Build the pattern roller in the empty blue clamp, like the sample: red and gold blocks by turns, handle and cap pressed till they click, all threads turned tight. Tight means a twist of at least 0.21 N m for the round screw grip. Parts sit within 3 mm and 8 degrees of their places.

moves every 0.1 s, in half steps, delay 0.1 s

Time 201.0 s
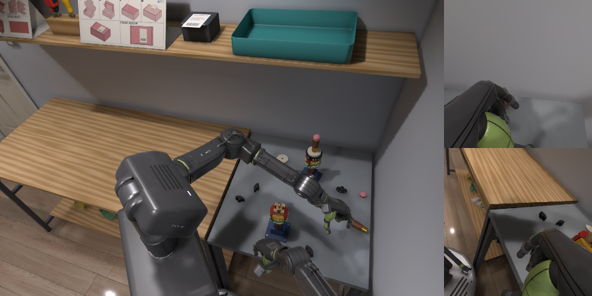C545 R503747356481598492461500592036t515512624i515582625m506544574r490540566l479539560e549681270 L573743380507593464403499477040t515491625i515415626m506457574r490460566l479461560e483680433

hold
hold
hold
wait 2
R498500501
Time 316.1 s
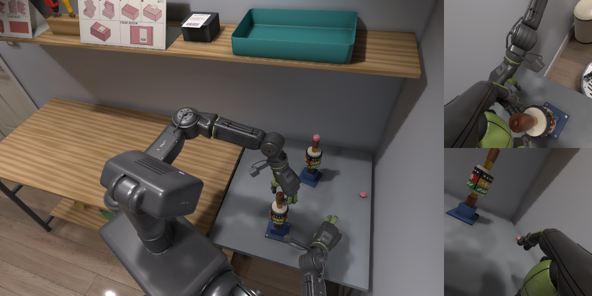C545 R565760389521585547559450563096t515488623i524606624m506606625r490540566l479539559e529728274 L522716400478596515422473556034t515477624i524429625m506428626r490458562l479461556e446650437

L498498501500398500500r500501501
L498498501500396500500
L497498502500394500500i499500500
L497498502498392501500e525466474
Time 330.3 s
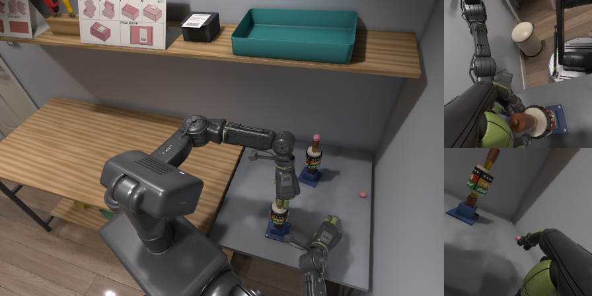C545 R565760389521585547559450563096t515488623i524606624m506606625r490540566l479539559e529728274 L522716400492596525475473593033t515477624i524429626m506428626r490459559l478460554e452658434

L498498501500388500500r500501503e461464520
L498496501499392498500r500500502l500500502e474452510
L498496501499396498500r500500502e482442501
L498498501497398499500l501500501
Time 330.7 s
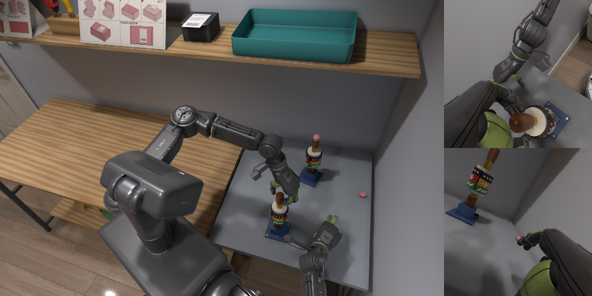C545 R565759389521585547559450563096t515488623i524606624m506606625r490540566l479539559e529727274 L522716400476596513415473546033t515477624i524429626m506428626r490459562l478460556e446648436

L498500501497400499500l501501501
L498498501500400500500
L498496501500398500500e521454472
L497498502500394500500
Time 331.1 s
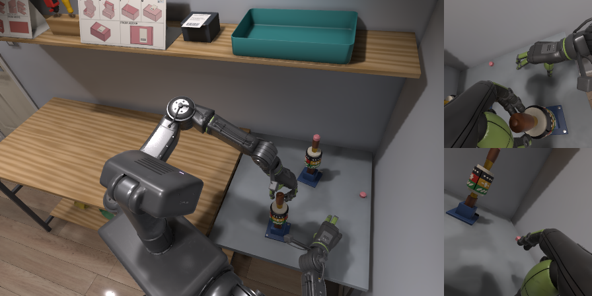C545 R565760389521586547559450563096t515488623i524606624m506606625r490540566l479539559e529727274 L522716399474596494407473475033t515477624i524429626m506428626r490459563l479460557e447638433

L496498500500388500500
L496498500500384500500r500500501l500500501e540478461
L497498502500382500500
L496498500500384500500i499500500e543492459
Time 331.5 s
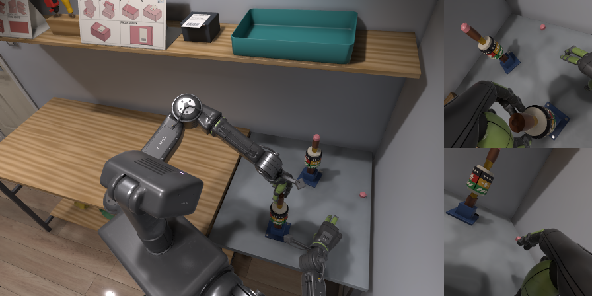C545 R565760389521586547559450563096t515488623i524606624m506606625r490540566l478539559e529727274 L522716399490597476467474409033t515477624i524429626m506428626r490459564l478460558e455633425

L496498500500396500500
L496498500500412500500
L495498499500446500500
hold
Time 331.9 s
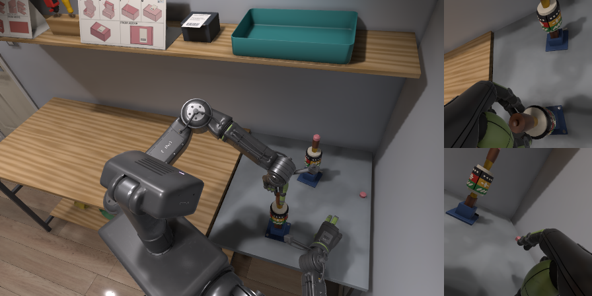C545 R565760388521586547559450563096t515488623i524606624m506606625r490540566l479539559e529727274 L522716399503597475516475405034t515477624i523428626m506428626r490459564l478460558e461634419

hold
Lt500496500m500505500r500501502l501501502
Lm500506500
Lt500496500m500503500l500500501
L499498498499500498500t500497500m500500499
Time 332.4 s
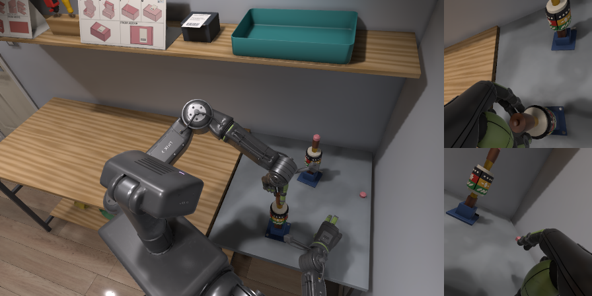C545 R565760389521585547559450563096t515488623i524606624m506606625r490540566l479539559e529727274 L522716399503597475517475405029t515474624i523428626m506431626r490460566l479461560e461634419

L499498498t500496500
Lt501494499i500505499m500506498r500499499
Lt501486496i499509498m500511497r500500497l501500497
Lt501486496i499509498m500512497
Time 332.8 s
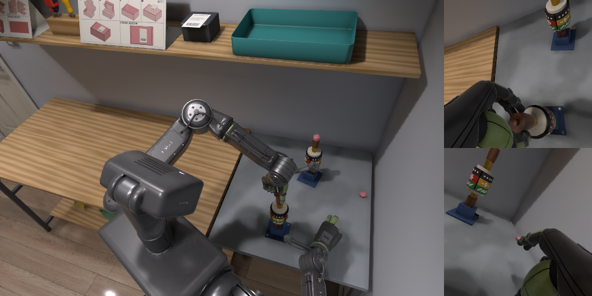C545 R565760389521586547559450563096t515488623i524606624m506606625r490540566l479539559e529727274 L522716399504597475517475405026t515471624i524430625m506430625r490460565l479461559e461634420

L497498499500504500500t502484495i499509498m500512496r500500497
L497498499500530500500t502481494i499509498m500513496r500500497l501500498e491494505
L500498500500564500500t502479492i499510497m500514495r500500497l501499498
L502498499499592498500t501481494i499509498m500512496r500500497l500500498
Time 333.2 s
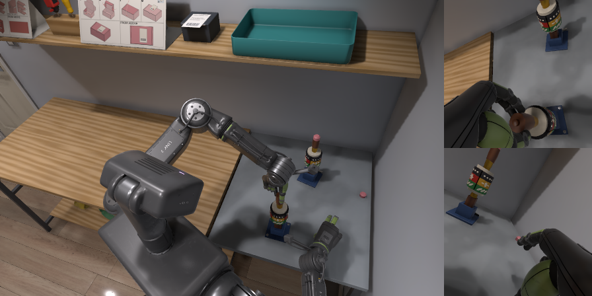C545 R565760388521585547559450563096t515488623i524606624m506606625r490540566l479539559e529728274 L522716399495597475486475404025t516471624i524431625m506431626r490460561l479460555e459633421

L502498499497608499500t500486496i499506499m500510497r500500497l500500498e462504538
L501498497497614499500t501484494i499507498m500511496l500500498
L500498496500616500500t501485495r500499498l500499498
L498498497500614500500t501486496i499506499m500510497e464528537
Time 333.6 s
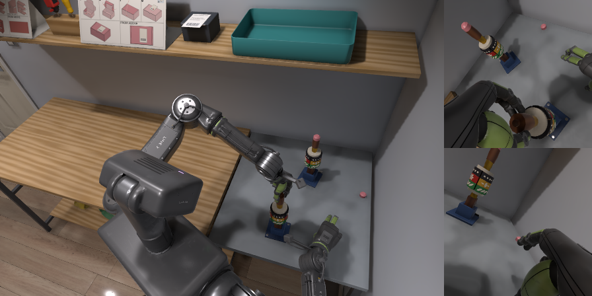C545 R565760389521586547559450563096t515488623i524606624m506606625r490540566l479539559e529727274 L522716400478596484425473439025t515472624i524431625m506431625r491460558l479460553e451636429

L497498495499610498500r499499499l500499499
L497498495499604498500r499499499l500499499e476536527
L495498496500600500500t500484496
L495498496500600500500t500484495r500499499l500499499
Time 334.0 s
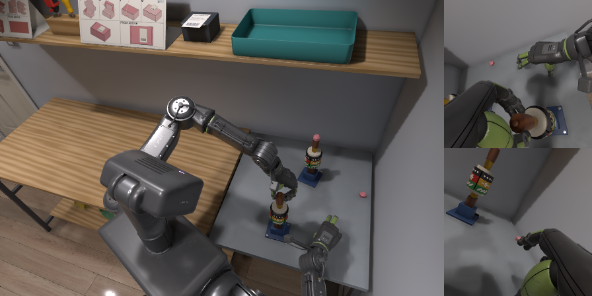C545 R565760389521586547559450563096t515488623i524606624m506606625r490540566l479539559e529727274 L522716400474596505406473519025t515471624i523431625m506431626r490459557l478459551e446643435

L495498496500600500500t500485496r500498499e502574515
L495498496500602500500e514600508
L495498499500608500500t500484495i499507498m500510496e525588495
L493500500500612500500t501482494i499508498m500511496
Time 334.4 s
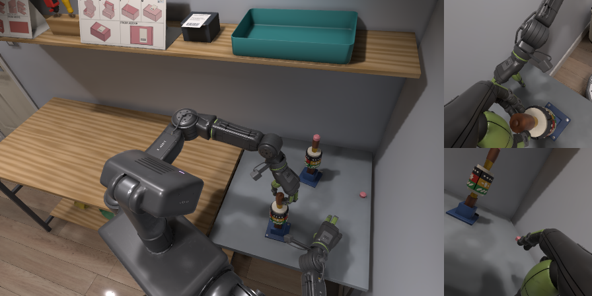C545 R565760389521586547559450563096t515488623i524606624m506606625r490540566l479539559e529727274 L522716400485597521446475580025t516471624i523431625m506432626r490457556l478458551e448660437

L495500499502604499500t501480493i499509498m500512495
L495498499503586501500t500479492i499510497m500513495
L493498500501552502500
hold
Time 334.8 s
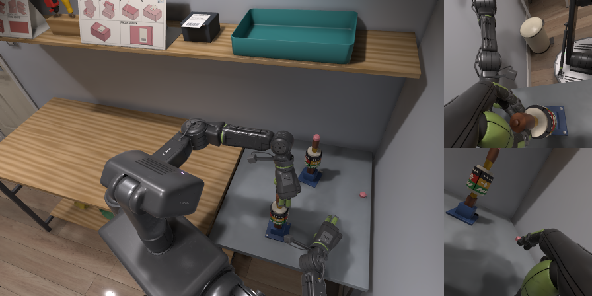C545 R565760388521586547559450563096t515488623i524606624m506606625r490540566l479539559e529727274 L523716400497597525491475596024t517471624i523431625m506432625r490457556l478458551e454664433

hold
hold
L496498500502522499500t499469487i499515496m500517493
L494498501502544499500t500466485i498517495m500519492
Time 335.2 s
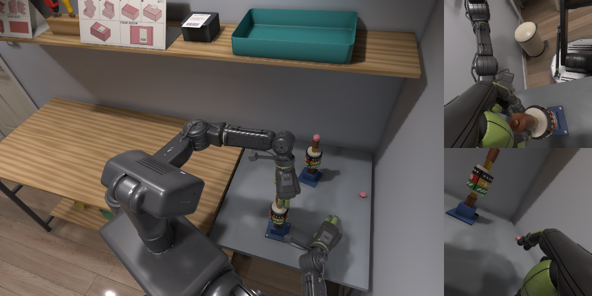C545 R565760389521586547559450563096t515488623i524606624m506606625r490540566l479539559e529727274 L523716400499597525498475597024t517471624i524431625m505432625r490457556l478458551e455664432

L494498501503560501500t500465484i498518495m500520491e529492479
L494498501503570501500
L494498501503574501500t499465484
L494498501502576499500
